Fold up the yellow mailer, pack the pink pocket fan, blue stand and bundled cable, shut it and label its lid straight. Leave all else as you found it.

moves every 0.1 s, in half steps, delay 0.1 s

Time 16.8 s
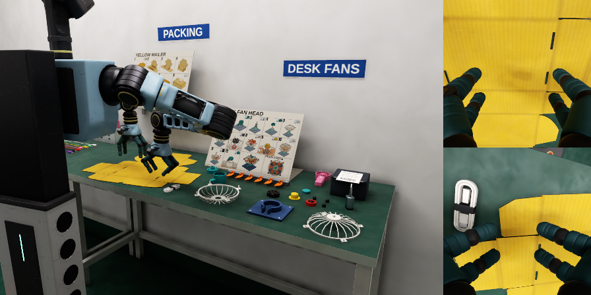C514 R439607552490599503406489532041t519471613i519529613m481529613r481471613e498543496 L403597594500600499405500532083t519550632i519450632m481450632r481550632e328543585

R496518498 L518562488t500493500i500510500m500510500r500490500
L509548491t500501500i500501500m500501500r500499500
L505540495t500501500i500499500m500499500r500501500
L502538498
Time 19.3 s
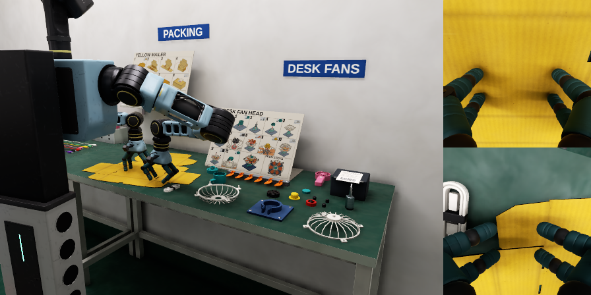C514 R439612552490599504406489532041t519471613i519529613m481529613r481471613e498545497 L407610592500600500405500532083t519550631i519451631m481448631r481550631e332547582

R494520501 Lm500499500
R494510503 Lm500499499
R492504503 L496520499
R492500503 Li500495499m500500499
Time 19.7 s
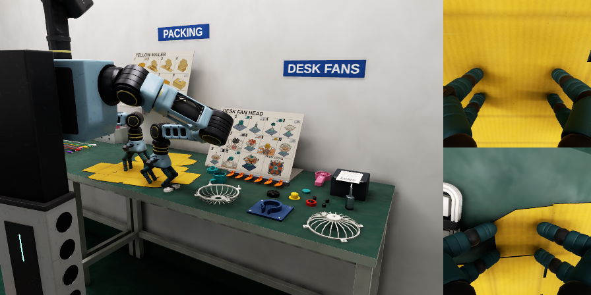C514 R438614552490599503406489532041t519471613i519529613m481529613r481471613e497546497 L407610592500600500405500532083t519550631i519451631m481448631r481550631e332547582

R492500503 L496520499500500500500m500502500
R494496503
R494494503500500498500 Li500494500r500501500
R494490503499500496500 Lt499499500
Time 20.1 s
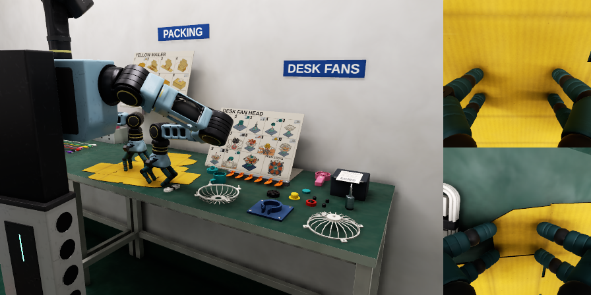C514 R438614552490599503406490532042t519471613i519529613m481529613r481471613e496546498 L407610592500600500405499532083t519551631i519451630m481449631r481551631e332547582

R494484503497500492500t500501499r500501499
R492478503496500487500 Lm500502500
R489474505494500483500 Li500493501m500502501
R485468506494500481500t500502499r500502499e484502546
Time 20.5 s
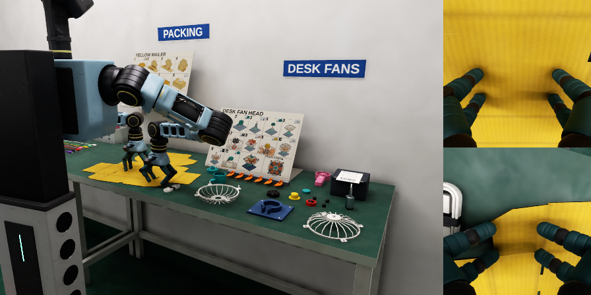C514 R437612552495600502405495532042t519471613i519529613m481529613r481471613e495547501 L407610592500600500405500532083t518551631i519451631m481449631r481551631e332547582

R479466507493500479500 Lm500502501
R479464509492500481500 Li500492500
R494474503499500496500 Lm500501500r500500501
R515486496506500517500t500502498r500502498 Lt500499501m500500499
